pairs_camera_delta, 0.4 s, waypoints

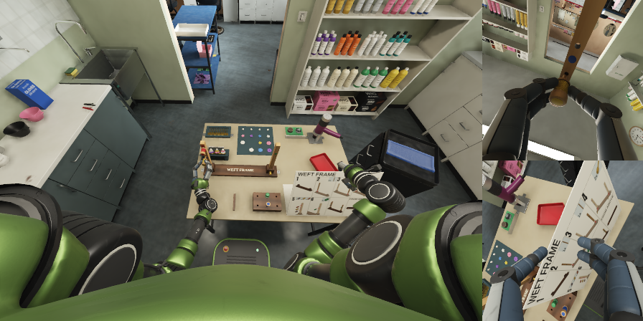R 452 67 699, 29 9 95, 46 86 -22, 45, tips 0 -32 145, 12 31 147, -12 30 147. L -199 11 862, 15 -97 19, -96 -9 27, 10, tips 0 14 144, 12 -14 146, -12 -13 146. Base. Camera 955, 0 -51 -86

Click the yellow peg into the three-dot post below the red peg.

R: position x=+0 y=+0 z=+0 rotation rx=+0.1 ry=+0.0 rz=-0.3 grip=+1 thumb thumb_x=+0 thumb_y=-1 thumb_z=+1 index index_x=+0 index_y=+0 index_z=+0 middle middle_x=+0 middle_y=+0 middle_z=+0 | L: position x=-1 y=-4 z=+2 rotation rx=+0.6 ry=+0.1 rz=-0.7 grip=-10 thumb thumb_x=+0 thumb_y=-27 thumb_z=-14 index index_x=+0 index_y=+25 index_z=-13 middle middle_x=+0 middle_y=+23 middle_z=-11 | base forward=+0 left=+0 turn_left=+0.0
